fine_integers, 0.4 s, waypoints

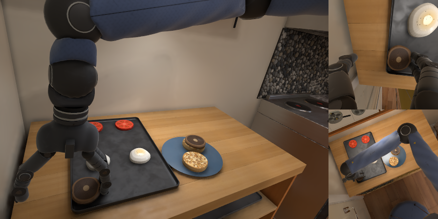R 746 66 912, 5 10 -99, -39 -92 -11, 142, tips 0 -82 177, 15 83 178, -15 83 177. Base. Camera 403 183 1282, 58 -71 -41, -72 -67 14
74600,6641,91242,-29774,6053,-410,14222,0,-8161,17672,1517,8296,17770,-1517,8328,17736,0,0,0

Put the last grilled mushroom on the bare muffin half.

74054,5288,91563,-28997,5899,-664,11421,0,-7102,17682,1517,6433,17859,-1517,6327,17830,-8,-1,2
